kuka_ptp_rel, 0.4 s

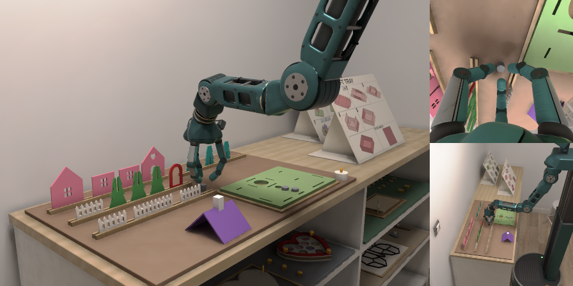R joints 12 17 74 -13 -53 -160, 532 -115 853, 0 0 -100, -89 46 0, 28, tips 0 -22 153, 19 11 152, -19 11 153. Torso joints 792. Base. Camera -107 744 1193, 56 -80 -23, -82 -57 -1

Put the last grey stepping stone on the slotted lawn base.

PTP_REL {A1 -0.09, A2 0.61, A3 -5.04, A4 -0.90, A5 4.32, A6 1.42}
GRIP(15.5)
SET_thumb({thumb_x 0.0, thumb_y 8.3, thumb_z 0.0})
SET_index({index_x -4.7, index_y -2.7, index_z 0.1})
SET_middle({middle_x 5.2, middle_y -3.3, middle_z 0.1})
